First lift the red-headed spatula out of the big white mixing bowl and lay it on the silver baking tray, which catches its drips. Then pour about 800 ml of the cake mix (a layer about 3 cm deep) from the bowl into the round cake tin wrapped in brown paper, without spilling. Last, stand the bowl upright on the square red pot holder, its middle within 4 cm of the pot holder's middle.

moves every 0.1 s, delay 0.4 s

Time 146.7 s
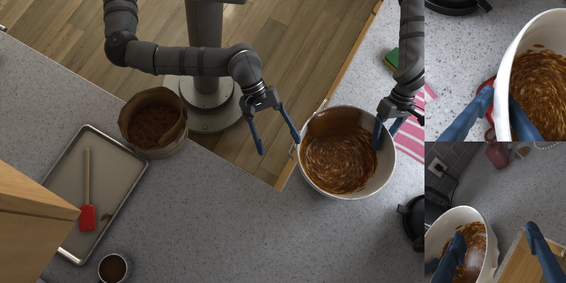C575 R548746315544558431412542480090e441724378 L634781323490580440405474482006e644726445

hold
L500498501500500500500
hold
hold
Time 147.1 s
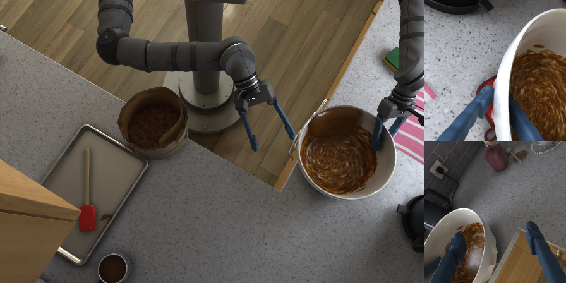C575 R545742316544558431412542480090e436721377 L634782323489579440406473482006e645726445

hold
L500497501500500500500
hold
hold
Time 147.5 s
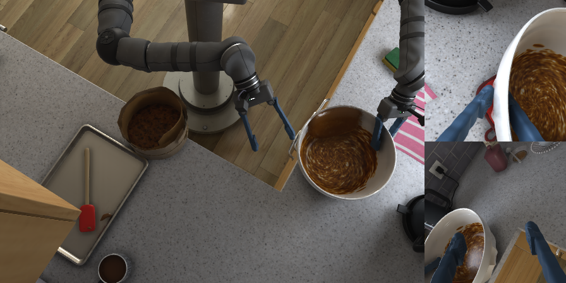C575 R545742316543559432412542480090e436721377 L634782323489579440405473483006e645726445

hold
L500498500500500500530
L500500500
hold
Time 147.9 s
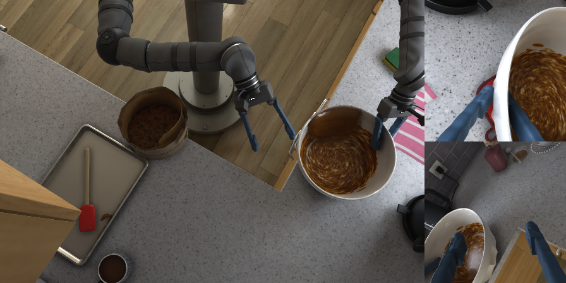C575 R545742316543559432412542480090e436721377 L634782323489579440405474483005e645726445

L500500500500499501500
hold
hold
L500501501500500500506
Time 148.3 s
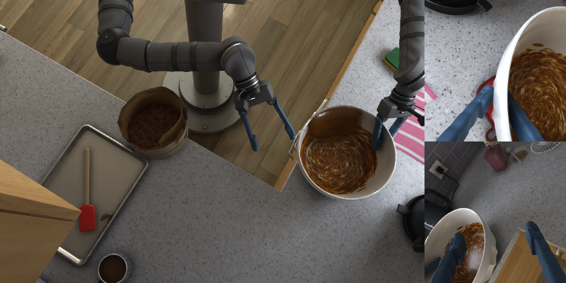C575 R545742316543559432412542480090e436721377 L634782323489579440405474483006e645726445

L501498501500499501500
L502493500500498503506
L503483502499497503500
L505472504499498502514
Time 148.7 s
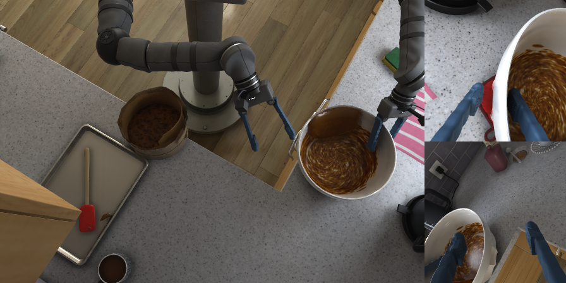C575 R545742316543559432412542480090e436721377 L634781323489579440405473482041e645726445

L506461507
L507454509500500500521
L507450512
L507447516501500500512
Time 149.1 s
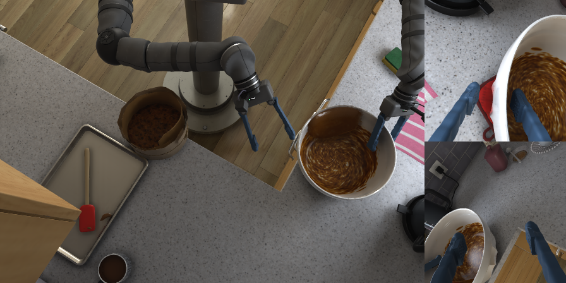C575 R545742316543559432412542480090e436721377 L634778323488579439406471480053e645726446

L506447520
L506448521
L504456519
L503467515
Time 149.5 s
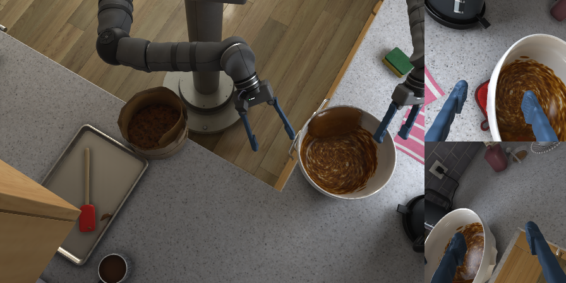C575 R545742316543559432412542480090e436721377 L637762326488578439407470480088e645726448

L502480509
hold
hold
hold
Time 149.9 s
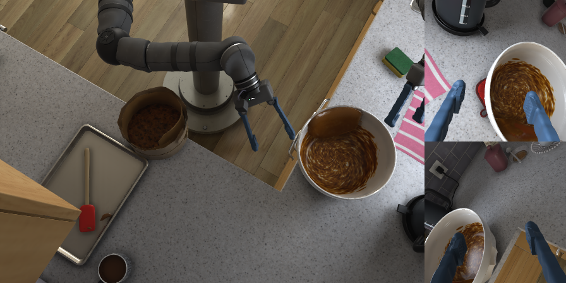C575 R545742316543559432412542480090e436721377 L639745333488578439407470480090e645725451

hold
L500500500
hold
hold
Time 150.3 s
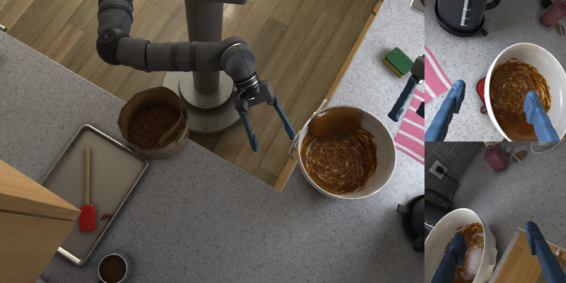C575 R545742316543559432412542480090e436721377 L639742335488579439407470480090e645725451

hold
hold
hold
hold
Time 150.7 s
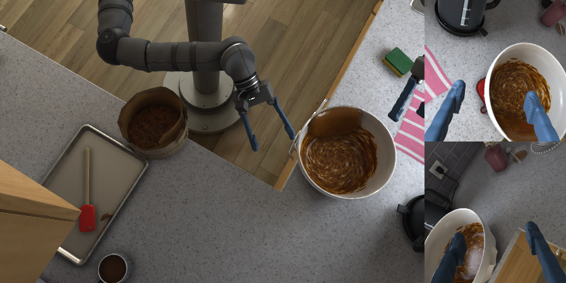C575 R545742316543559432412542480090e436721377 L639742335488579439407470480090e645725451

hold
hold
hold
hold
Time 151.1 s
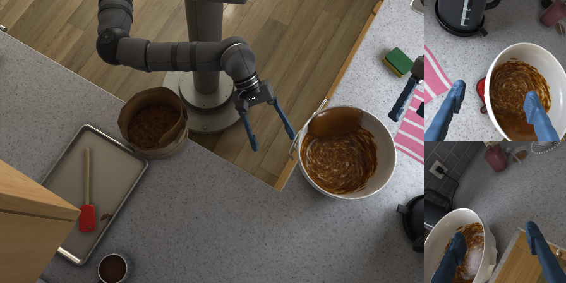C575 R545742316543559432412542480090e436721377 L639742335488579439407470480090e645725451

hold
hold
hold
hold
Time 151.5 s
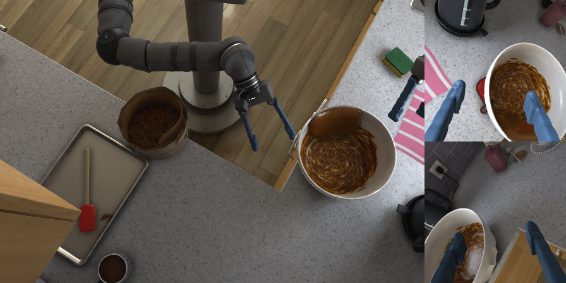C575 R545742316543559432412542480090e436721377 L639742335488579439407470480090e645725451

done
